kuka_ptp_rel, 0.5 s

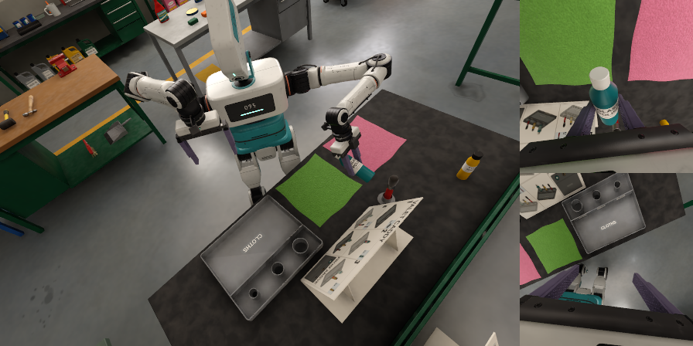R joints 152 22 -124 78 -35 100 -136, 416 -146 411, 0 0 -100, 0 -100 0, 128. L joints 114 70 -109 125 -101 90 94, 429 354 142, 26 23 -94, -64 77 1, 49. Torso joints 339. Base. Camera 1016 58 1044, -60 -8 -80, 15 97 -21

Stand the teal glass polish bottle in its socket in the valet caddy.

L: PTP_REL {A1 0.07, A2 -3.09, A3 2.28, A4 -7.78, A5 9.51, A6 -3.53, A7 -23.50}
L: GRIP(40.9)
